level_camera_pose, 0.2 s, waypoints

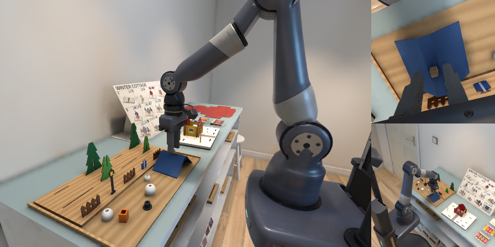R -33 270 581, 1 100 0, -46 0 -89, 29. Base. Camera 356, 1 30 95, 100 -3 0
R492568395501600500454500411029 B500500500

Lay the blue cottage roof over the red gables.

R492570395501600500454500411029
